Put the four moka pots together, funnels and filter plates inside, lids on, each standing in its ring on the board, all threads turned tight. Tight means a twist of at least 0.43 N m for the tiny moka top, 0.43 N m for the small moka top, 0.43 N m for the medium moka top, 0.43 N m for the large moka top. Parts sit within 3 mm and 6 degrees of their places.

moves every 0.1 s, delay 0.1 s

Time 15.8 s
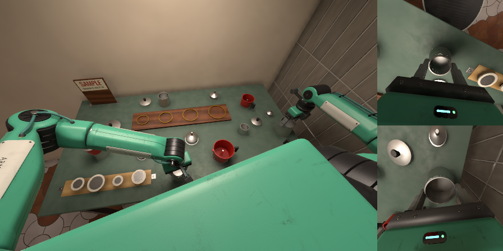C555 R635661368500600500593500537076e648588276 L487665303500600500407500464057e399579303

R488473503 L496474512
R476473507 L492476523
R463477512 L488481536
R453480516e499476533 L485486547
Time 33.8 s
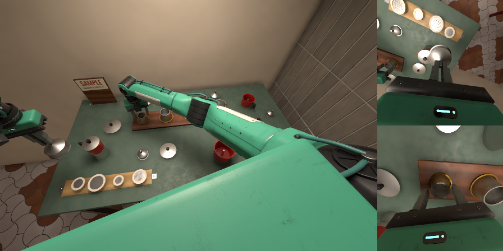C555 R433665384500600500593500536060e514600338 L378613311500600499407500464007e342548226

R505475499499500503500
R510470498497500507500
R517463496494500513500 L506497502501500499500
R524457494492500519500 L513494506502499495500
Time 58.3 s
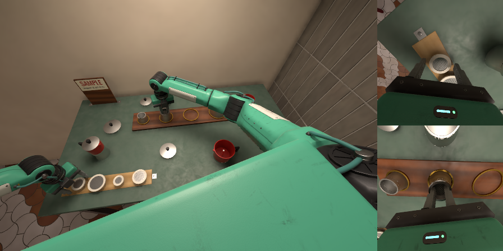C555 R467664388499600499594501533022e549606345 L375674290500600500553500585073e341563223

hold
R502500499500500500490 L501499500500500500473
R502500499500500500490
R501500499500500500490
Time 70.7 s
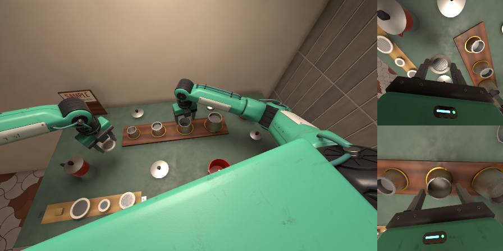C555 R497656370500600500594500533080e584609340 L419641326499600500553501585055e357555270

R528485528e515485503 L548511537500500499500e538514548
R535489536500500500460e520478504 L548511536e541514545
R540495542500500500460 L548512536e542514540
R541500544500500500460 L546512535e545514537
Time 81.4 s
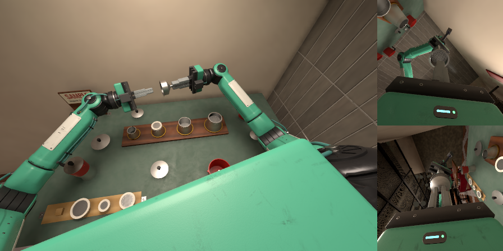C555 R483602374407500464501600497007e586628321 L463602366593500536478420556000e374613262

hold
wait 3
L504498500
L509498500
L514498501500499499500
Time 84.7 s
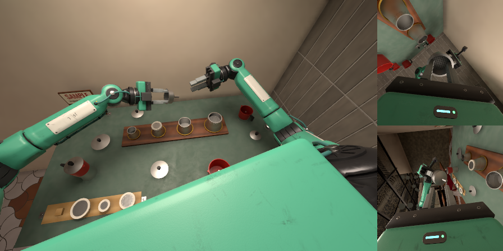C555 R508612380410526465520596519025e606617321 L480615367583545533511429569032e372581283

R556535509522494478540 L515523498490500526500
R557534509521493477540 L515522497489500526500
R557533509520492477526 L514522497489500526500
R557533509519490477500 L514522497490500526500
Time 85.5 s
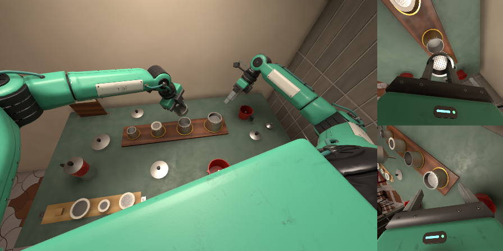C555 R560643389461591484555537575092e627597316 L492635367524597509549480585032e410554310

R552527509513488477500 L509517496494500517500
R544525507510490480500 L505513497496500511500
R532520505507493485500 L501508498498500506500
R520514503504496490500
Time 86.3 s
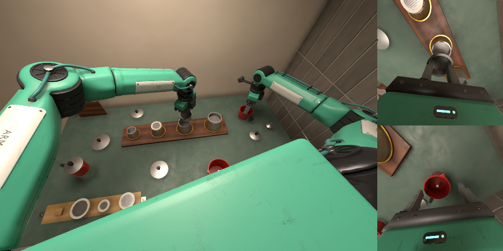C555 R586659394500600499545501589092e631593313 L496643366500600500552500586033e425555314

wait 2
L499499498
hold
R498498499
hold
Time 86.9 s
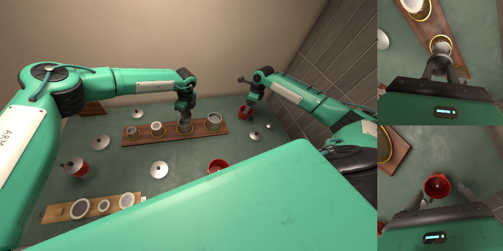C555 R586659394500600500545500589092e631593313 L495643366500600500552500586033e425555314

hold
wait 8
R500498496 L496502501
R499499494 L493507503501500501500
R499502494 L492513503
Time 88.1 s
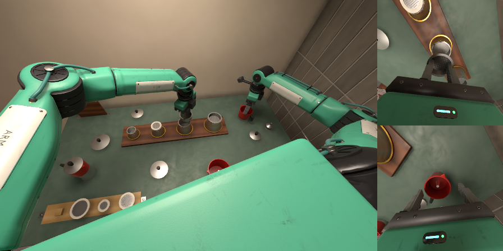C555 R586659393500600499545500589092e631593313 L494644367500600500552500586033e425556314

R499506495 L494518503
R500511496 L496520501501500500500
R500515497 L499520499
R499513498 L500516499
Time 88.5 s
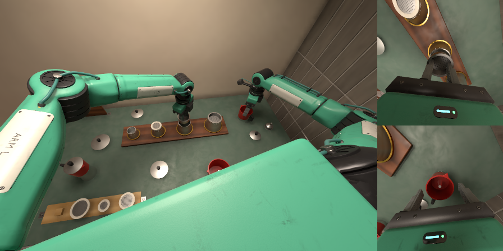C555 R586663392500600499545501589092e631594312 L492653368499600501552500586033e426562314

R499508499501500500500 L500511498
R499503499 L499508498
R500500498 L499508499
L499508499
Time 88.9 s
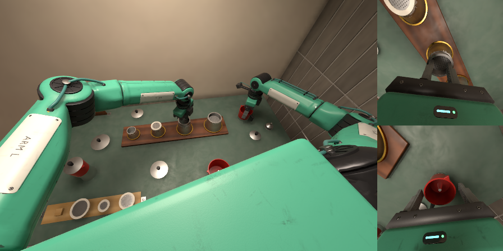C555 R586667392500600500545500589092e631595312 L492658368499600501552499586033e427565314

L499508498
L499506499
L499503499
hold
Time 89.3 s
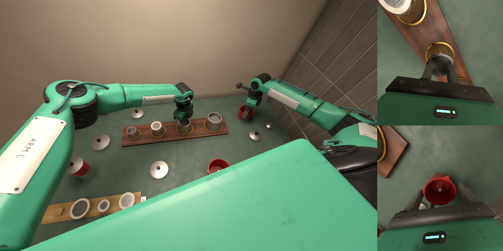C555 R586667392500600500545500589092e631595312 L492662368499600501552499586033e427567313

R499499499 L499500498
hold
hold
R500498499500500500473 L499500498500500500490
L499500498500500500490
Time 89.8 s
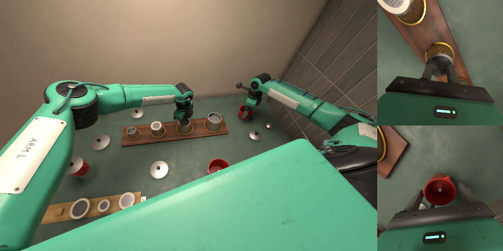C555 R586667392500600500545500589079e631595312 L492662368499600502552499586024e427567313

L499500499500500500496
hold
R499498498 L500498498
R499494498 L500495498
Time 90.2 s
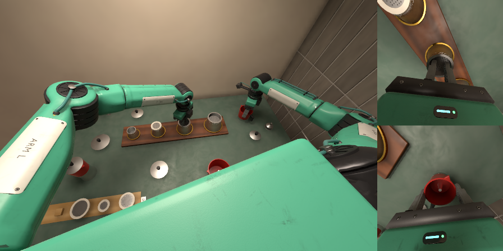C555 R586667392500600500545500589074e631595312 L492662368499600501552499586020e427567313

R499488498 L499492499
R497478498500498500500 L498486498
R493470497500495500500 L497482496
R483465495500488500500 L491482490
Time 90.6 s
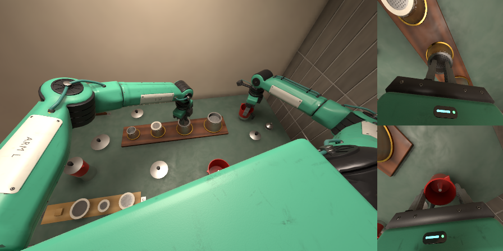C555 R584659391500600500542500591074e632592312 L492657367499600502552499586020e425563313

R473464491500480500500 L483485483
R462463489500472500500 L472490473
R454465487500466500500 L463495465499500500540
R449471485501463500500 L457498460499500500540
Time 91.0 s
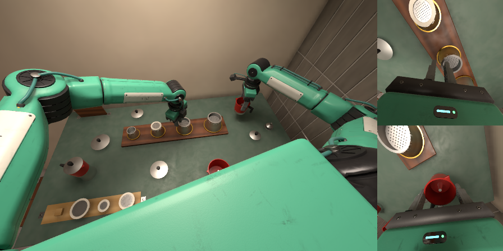C555 R568643388500600500502500600074e629591317 L481652357499600501552499586031e410556310

R447478485501461500500 L455499458500500500540
R445487484500459500500 L456501457500500500540
R443493484500457500500 L456502457
R442497484500457500500 L455504457e459491476
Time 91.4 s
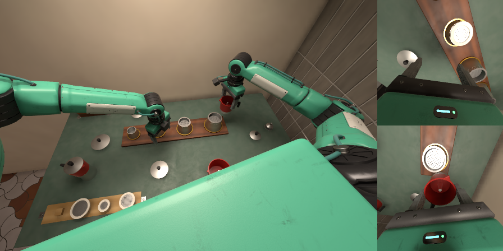C555 R544637381500600500442500581074e618596327 L462653338500600502552499586092e389551301

R441498483500456500500 L455505457
R441498483501456500500 L455506457
R441498483501456500500 L456508457
R441499483500456501500 L456508458e459508461
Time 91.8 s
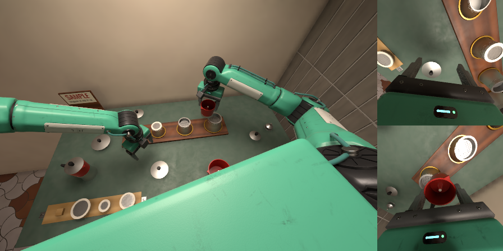C555 R518638374500600500404500526074e601601337 L442656320500600502552499586092e371550288

R441500484500456501500 L456508458e458515454
R441500483500457500500 L455508457
R441501483500457500500e471500512 L455508458499500500500e460522438
R442502483501457500500e450497515 L456508458e463525432
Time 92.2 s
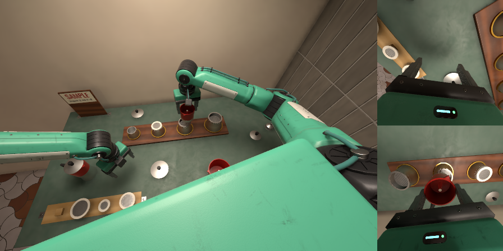C555 R492639368499600500408499460074e581601345 L423660302500600501552499586092e353557263

R443502484501458500500e449490516 L456508457e470520429
R449501485500462500500e455483515 L457508458500500501500e477512430
R457500488500467500500e460486510 L457508459e483508429
R469501491500475501500e469493505 L460508460e489504432
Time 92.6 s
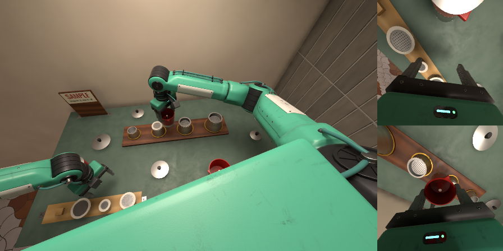C555 R470640362501600500446500416074e561596351 L404663283500600501552499586092e342563231

R480500494500484501500 L462507462
R491499497500492501500 L468508468e500501449
R498499499500497501500 L474509474e502501461
L482508482e502500476
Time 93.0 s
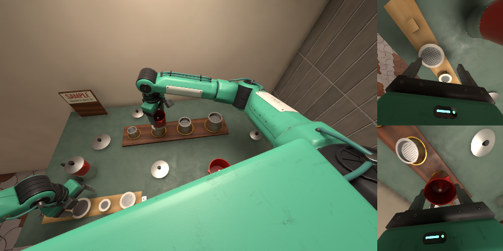C555 R463640361500600500461500408074e555595352 L389667269500600501552499586092e341562207

R502499500500500500500 L490506490
L496504496
hold
L501500499
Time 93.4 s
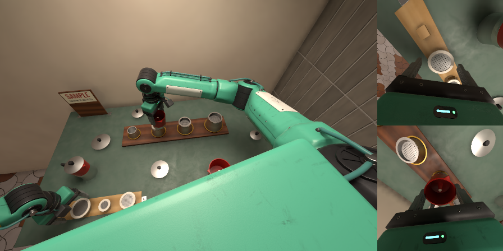C555 R463640361500600500461500408074e555595352 L386669266500600500552500586092e341562203

hold
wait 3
R502499500
R503500500 L503499500
R504500500 L503499501
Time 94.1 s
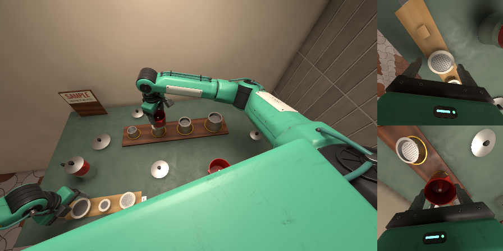C555 R464640361500600500461500408074e556595352 L386670266500600500552500586092e341562204

hold
hold
hold
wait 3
R497501501 L503503499
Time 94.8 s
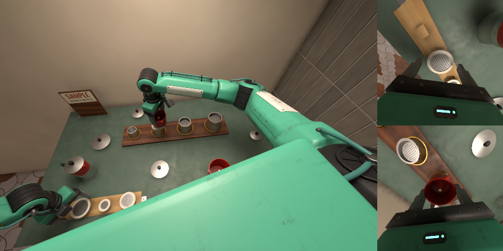C555 R464640361500600500461500408074e556595352 L386670267500600500552500586092e341562204

R493505503 L504508498
R489509505 L504510499499500500500
R487511506 L503508500
R491510504 L502504499
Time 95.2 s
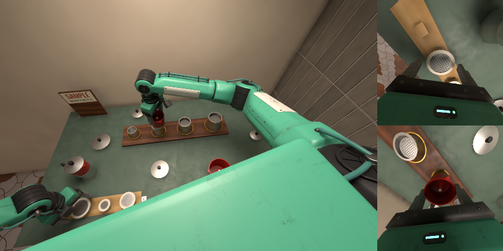C555 R460644363500600500461500408074e551596351 L387673266500600499552500586092e341564207

R497508502
R500507500
R501507499
R501506499 L501499500
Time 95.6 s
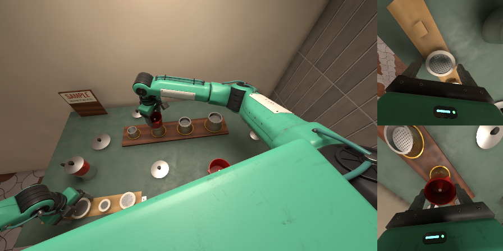C555 R458648364500600500461500408074e550597351 L387674266500600500552500586092e341564207

R501504499
hold
R501499499
hold
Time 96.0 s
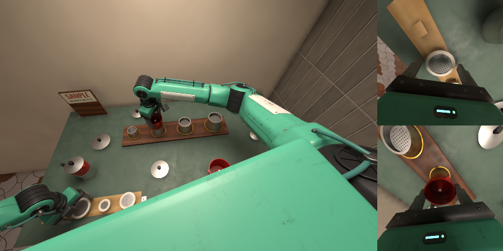C555 R458650364500600500461500408074e549598350 L387674266500600500552500586092e341564207

hold
R501502500500506501500 L501499500500500500472
R501504500500514501500
R501506500500528500500
R501508500499542500500
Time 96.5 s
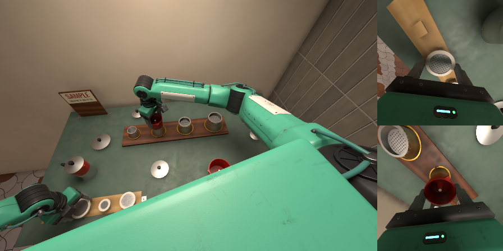C555 R458650364500600501447500415074e549599350 L387674267500600500552500586074e341564208

R502508500499550501500
R502508500499554501500
R502508500499555500500
R502508500500555500500
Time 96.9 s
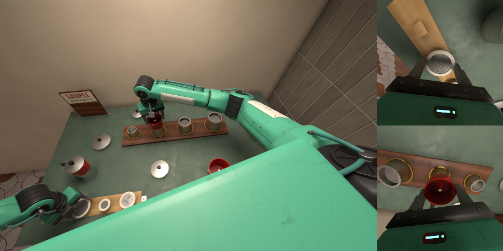C555 R458650364499600500403499476074e548606346 L387674267500600500552500586074e341564208

R502508500500556500500
R502508500499556500500
R502508500499555500500
R502508500499555500500
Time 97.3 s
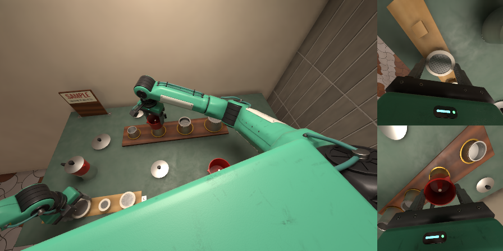C555 R458651364499600500417499556074e546613341 L387674267500600500552500586074e341564208

R502507500499556500500
R502507500499556499500e492515486
R502507500499555499500e494510490
R502507500499556500500e498505495
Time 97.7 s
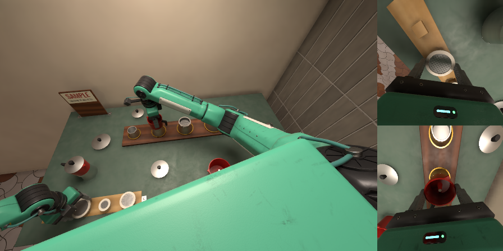C555 R458651364500600501487499599074e543619336 L387674267500600500552500586074e341564208

R502507500499556500500e499502498
R502507500499555500500e499503497
R502507499499555500500e500502498
R502507499498556501500e501501499
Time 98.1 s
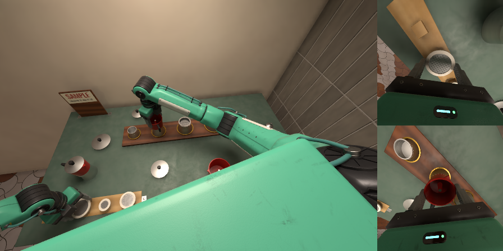C555 R458651364500600501565499576074e543619336 L387674267500600500552500586074e341564208

R502507500498556501500e499505496
R502507500499555501500e499505496
R501507500499555500500e500503498
R502507500499556501500e499504496
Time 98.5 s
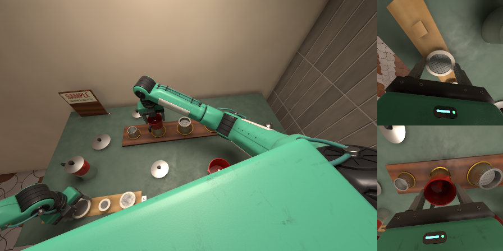C555 R458651364500600501600500502074e542620336 L387674267500600500552500586074e341565208

R502507500499556501500e500504496
R501507500500555501500e499504496
R502507500500554500500e499504496
R502507500500552500500e497508492
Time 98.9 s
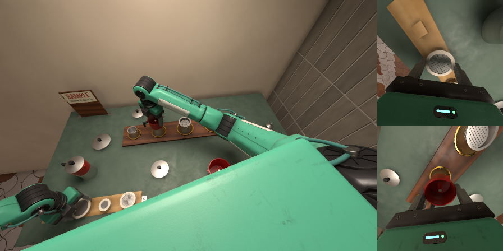C555 R458651364500600500568500427074e541621334 L387674267500600500552500586074e341564208

R502507500500541500500
R502506500500528500500
R502502500500514500500
R502500500500505500514
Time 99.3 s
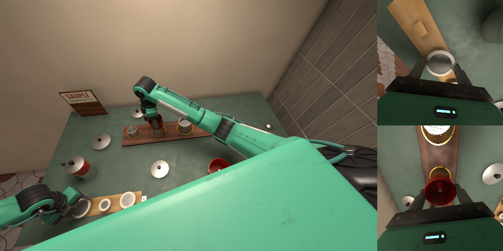C555 R458651364500600500521500402074e539624331 L387674267500600500552500586074e341564208

R502499500
R502498499 L501499499
hold
R502498499
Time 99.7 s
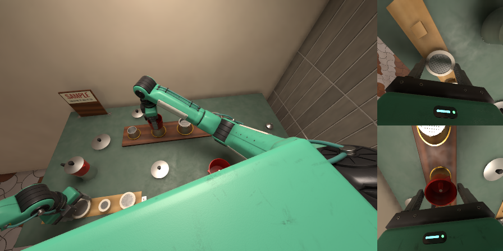C555 R458651364500600500519500402088e540624330 L387674266500600499552500586074e341564207

R502494499500499500500
R502489500500497500500
R501486500500489500500
R500484499500478500500e506481519
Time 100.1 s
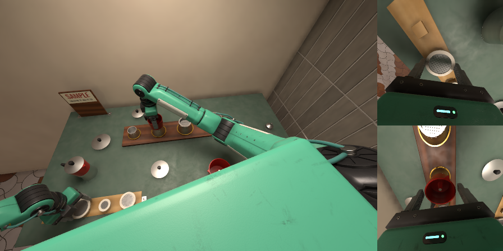C555 R458648364500600500523500403088e539622332 L387674266500600499552500586074e341564207

R500489499500465500500e518464534
R502495500500455500500e521457536
R503499500499451500500e514468524
R502500499499449501472
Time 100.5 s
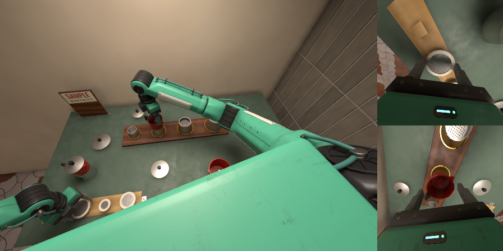C555 R458645364501600501572500431088e546608344 L387674266500600499552500586074e341564207

R501499499500448501500
R501499499500449500500
R502500499500449500500e502483510
R501500500500448500500
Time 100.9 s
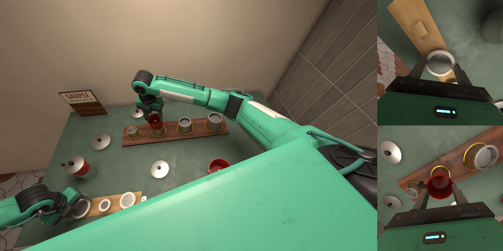C555 R458645364500600500600500503060e549601349 L387674266500600500552500586074e341564207

R501499500500448500500
R502499499500449500500
R502499499500449500500
R501500499500449500500
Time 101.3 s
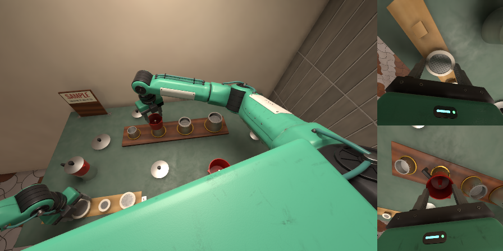C555 R458645364500600500568500574060e550595351 L387674266500600499552500586074e341564207

R501500499500448500500e499486506
R501499499500448500500
R501499500500449500500
R502500499500449500500
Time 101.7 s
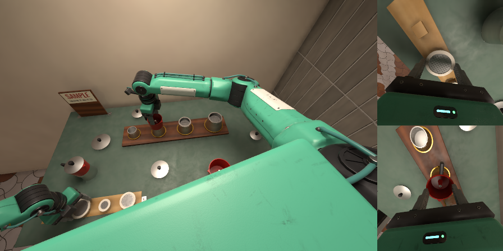C555 R458645364500600500495500600060e550590354 L387674266500600499552500586074e341564207

R501499499500448500500
R501499500500450500500
R501500499500456500500e499490503
R502499499500465500500
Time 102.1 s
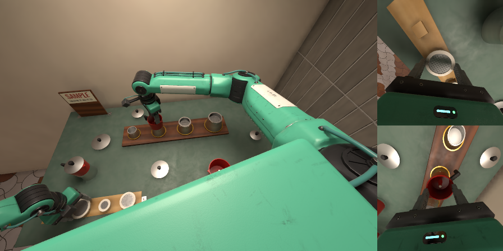C555 R458645364500600500427500568060e550586355 L387674266500600499552500586074e341564207

R502499499500478500500
R501499500500490501500
R501499500
hold
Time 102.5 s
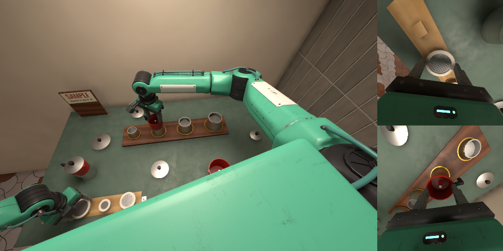C555 R458645364500600500410500544060e550585356 L387674266500600500552500586074e341564207

hold
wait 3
R501502499500501500500
R501505499500504500500
R501507500500516500500
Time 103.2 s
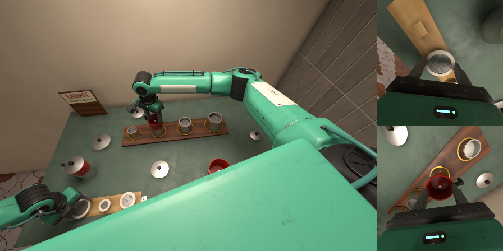C555 R458646364500600500412500547060e550585355 L387674266500600499552500586074e341564207

R501509500500529500500
R501509499500541500500
R502510499500549500500e499512496
R502510499500552500500
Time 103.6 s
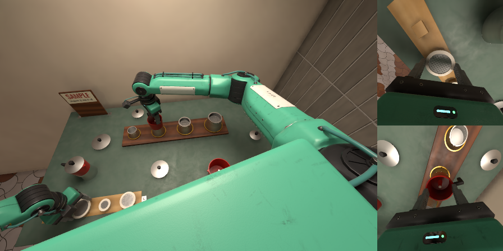C555 R457646365500600500452500588060e549588355 L387674267500600500552500586074e341564208

R502510499500554500500
R502509499500554500500
R501509499500554500500
R501509499500554500500e499516493
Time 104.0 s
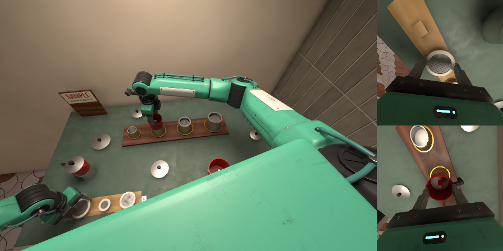C555 R457646365500600500532500595060e549594353 L387674267500600500552500586074e341564208

R502509499500553500500e499515493
R501509499500553500500e499516492
R501509499500554500500e498517491
R502509499500554501500
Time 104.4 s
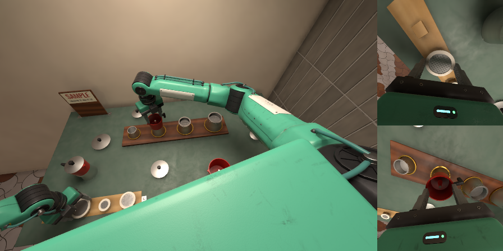C555 R457646364501600500591500542060e548599350 L387674267500600500552500586074e341564208

R501509500500554501500
R501509500499554500500
R501509499499554501500e497518489
R501509500500554501500
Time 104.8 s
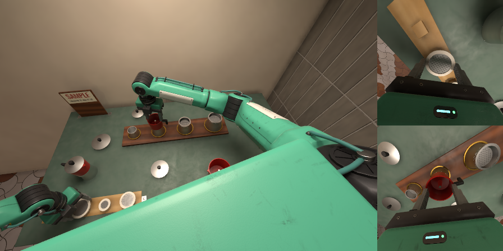C555 R458647364500600500593500462060e547606346 L387674267500600500552500586074e341564208

R501509500500553500500
R501509500500550501500
R502507500500544501500
R501503500500524501500e498507495
